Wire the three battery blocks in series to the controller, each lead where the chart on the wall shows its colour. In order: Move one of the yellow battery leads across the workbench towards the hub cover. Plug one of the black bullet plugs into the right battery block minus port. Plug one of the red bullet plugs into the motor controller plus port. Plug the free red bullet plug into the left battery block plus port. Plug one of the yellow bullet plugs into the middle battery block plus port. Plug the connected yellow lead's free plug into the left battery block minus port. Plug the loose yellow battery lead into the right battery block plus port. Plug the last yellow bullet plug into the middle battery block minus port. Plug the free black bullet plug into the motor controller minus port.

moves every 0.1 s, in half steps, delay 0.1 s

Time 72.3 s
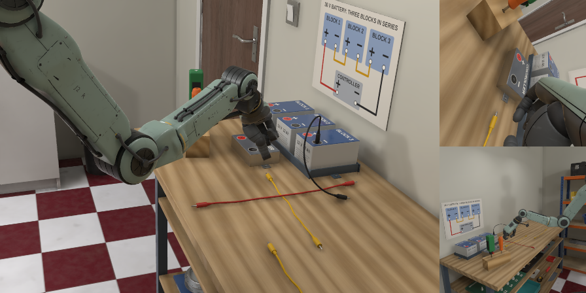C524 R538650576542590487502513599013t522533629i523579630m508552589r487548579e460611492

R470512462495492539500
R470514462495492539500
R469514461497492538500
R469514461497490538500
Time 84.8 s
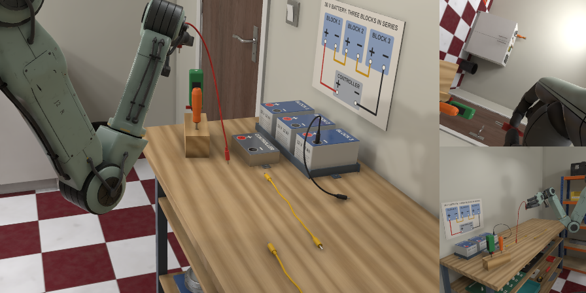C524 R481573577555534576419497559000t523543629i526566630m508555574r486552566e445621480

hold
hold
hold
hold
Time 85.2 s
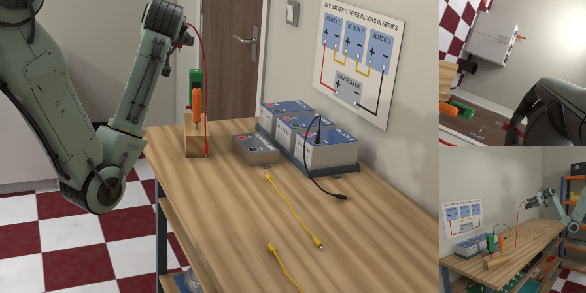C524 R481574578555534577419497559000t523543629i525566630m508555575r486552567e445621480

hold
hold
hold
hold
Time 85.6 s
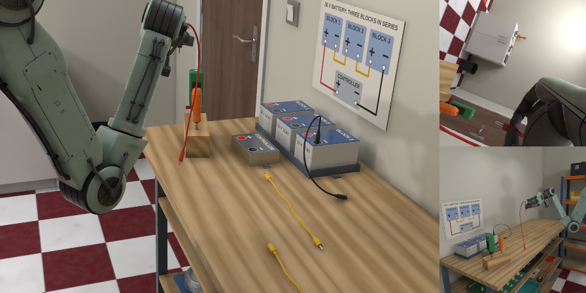C524 R481574578555534577419497559000t523543629i525566631m508555575r486552567e445621480

hold
hold
hold
hold
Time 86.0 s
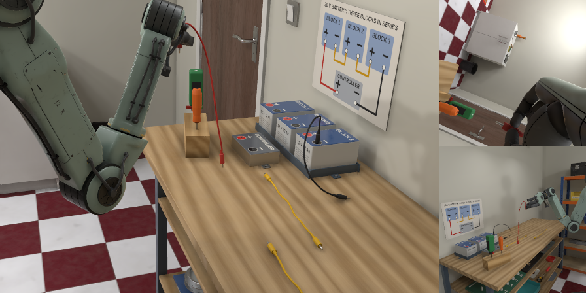C524 R481574578555534577419497559000t523543629i525566631m508555575r486552567e445621480

hold
hold
hold
hold
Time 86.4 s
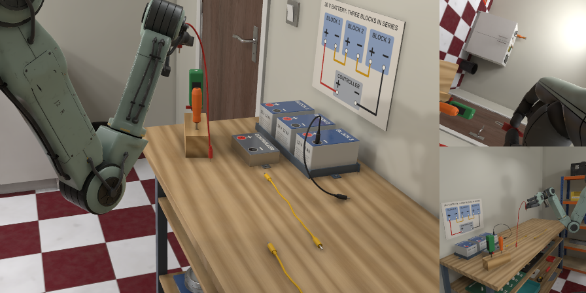C524 R481574578555534577419497559000t523543629i525566630m508555575r486552567e445621480

hold
hold
hold
hold
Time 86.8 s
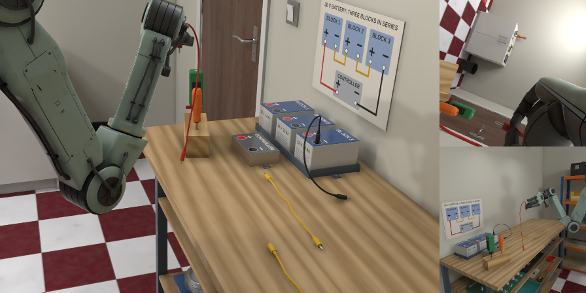C524 R481574578555534577419497559000t523543629i525566631m508555575r486552567e445621480

hold
hold
hold
hold
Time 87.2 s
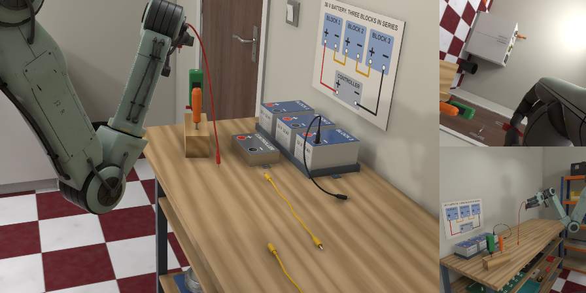C524 R481574578555534577419497559000t523543629i525566631m508555575r486552567e445621480

hold
hold
hold
hold
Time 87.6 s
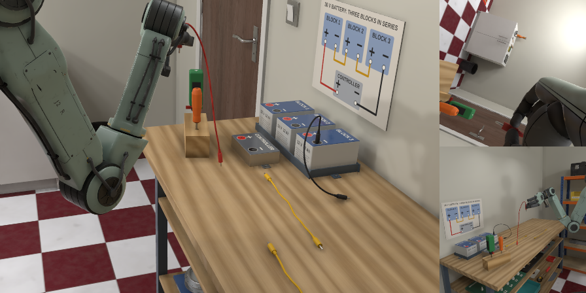C524 R481574578555534577419497559000t523543629i525566631m508555575r486552567e445621480

hold
hold
hold
hold
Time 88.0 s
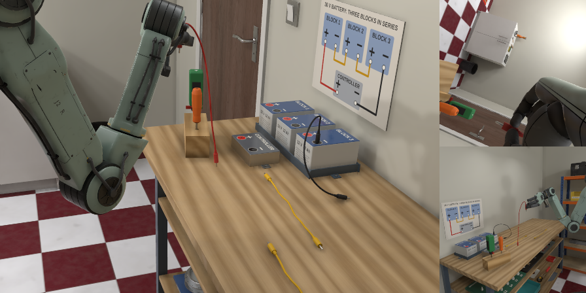C524 R481574578555534577419497559000t523543629i525566631m508555575r486552567e445621480

hold
hold
hold
hold
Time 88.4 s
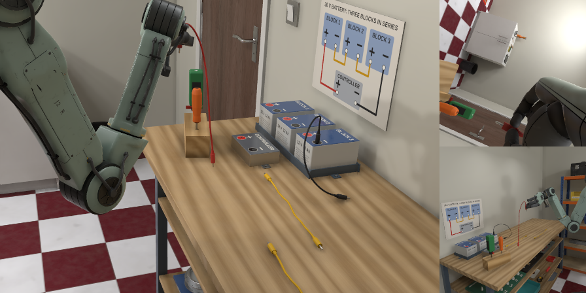C524 R481574578555534577419497559000t523543629i525566631m508555575r486552567e445621480

hold
hold
hold
hold
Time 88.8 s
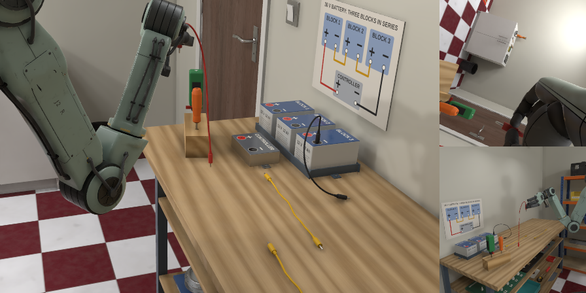C524 R481574578555534577419497559000t523543629i525566631m508555575r486552567e445621480

hold
hold
R500502500
R500512500e501512502
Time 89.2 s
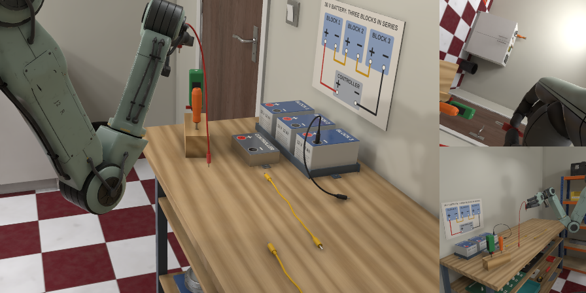C524 R481574578555534577419497559000t523543629i525566631m508555575r486552567e445621480

R500526500e501528502
R500540500e500540500
R500550500e495544494
R500550500e495544494
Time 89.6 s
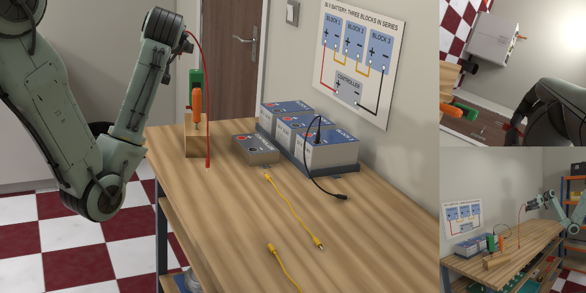C524 R481579578555534576419497559000t523543629i525566631m508555575r486552567e445627480

R500544500e499542498
R500540500e501542502
R500540500e501542502
R500540500e501540502
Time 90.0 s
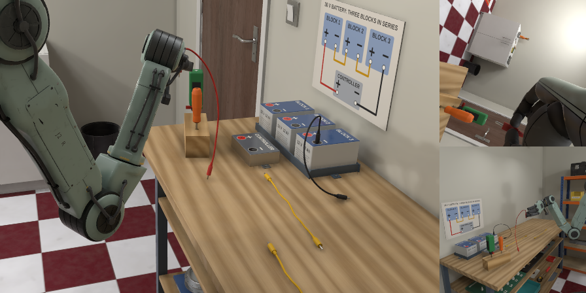C524 R481590578555534577419497559000t523543629i525566631m508555575r486552567e444636479

R499538498e502540503
R499528498e507536509
R500514500e507522509
hold
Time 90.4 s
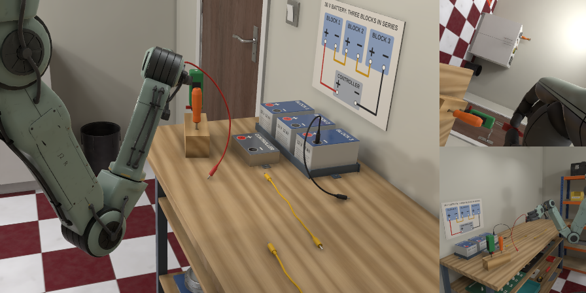C524 R481598577555534577419497559000t523543629i525566631m508555575r486552567e445645480

hold
hold
hold
hold
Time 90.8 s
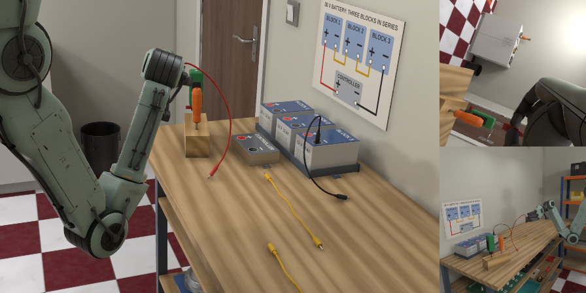C524 R481598578555534577419497559000t523543629i525566630m508555575r486552567e445646480

hold
hold
hold
R497504510
R494510525
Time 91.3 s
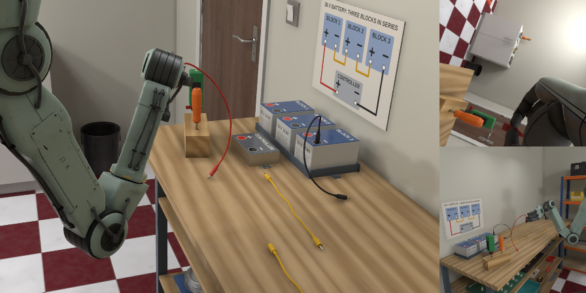C524 R481598578555534576419497559000t523543629i525566630m508555575r486552567e445646480

R486520544t500509496i502489493
R482532560
R485546571503498500500t501510495i503488492r500499500
R493558575506496501500t501513494i503486491
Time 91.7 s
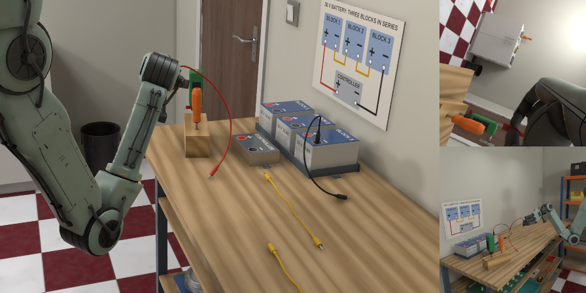C524 R478604589555534577419497559000t523543629i525566630m508555575r486552567e443646482

R512566570507496499500t501515492i502484489
R531568559508498501500t502518491i500483488
R550570544508496501500t503520489i502481486
R566568532508496501500t504522488i504479485
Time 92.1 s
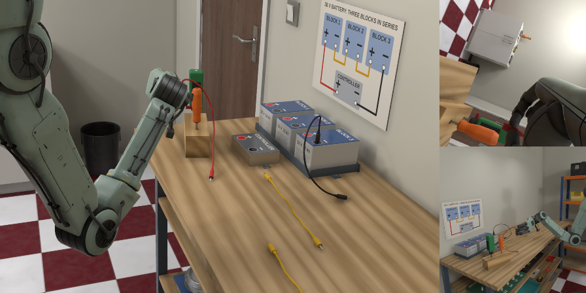C524 R482618604553531579418494557000t522543629i526566630m508555575r486552567e440647482

R578564518508496501500i504479485
R583560508508498501500
R586556509506498501500
R586554511t503519490i504481486
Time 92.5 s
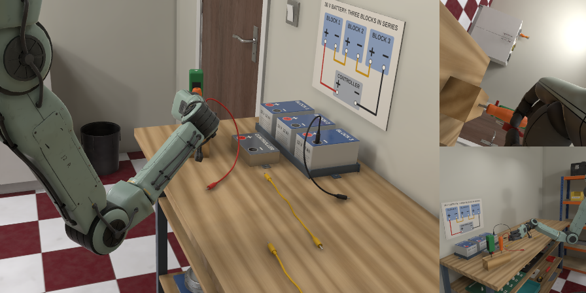C524 R499632608550526582416490554000t523544629i525566630m508555575r486552567e445645482

R585550517499498498500t503517491i504483487
R582544527496496498500t503519490i504481486
R571528548490498497500t503521488i505479484
R559514568488500497500
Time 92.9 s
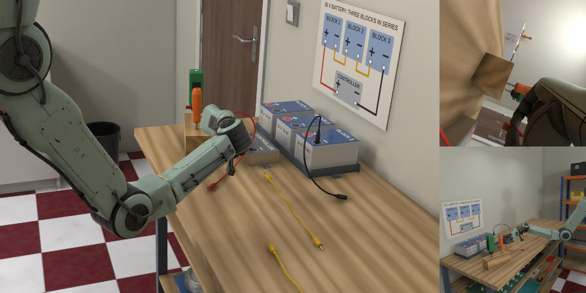C524 R517643614548527583415491552000t523544629i525566630m508555575r486551567e457639488

R538508577488500497500
R523510574489500499500
R511510555492500499500
R504508535
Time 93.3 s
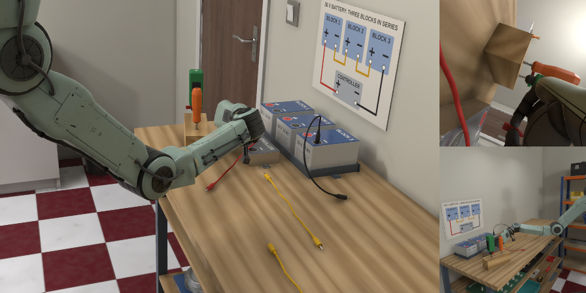C524 R525645630548532581415497552000t523544629i525566630m508555575r486551567e467626503

R501506514
Rt503519490i505480486
Rt503517491i504482487
Rt502513494i503486490m500500499r500501499
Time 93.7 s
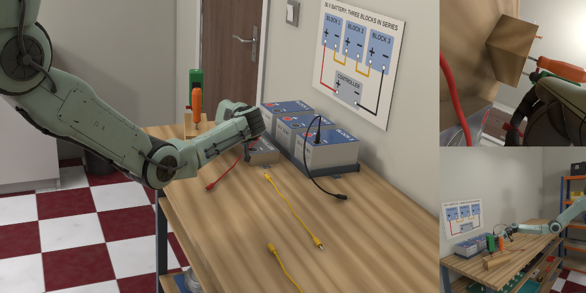C524 R526647633548533581415498552000t523544629i525566631m508555575r486551567e469622507

Rt501509496i502489493
hold
Rm500500501
Rr500500501
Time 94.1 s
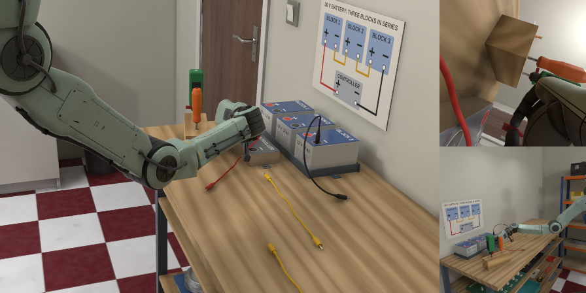C524 R526647633548533581415498552000t523543629i525566631m508555574r486552566e469622507

hold
hold
R498508501503498495500
R497516500508498491500
R498518497510500490500
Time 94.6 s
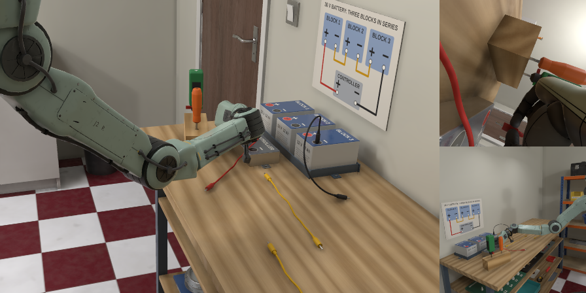C524 R525648633549531582414499551000t523543629i525566631m508555575r486552567e469622507

R499518498507502489500
R499516498
R499512498502500499500
R501506502
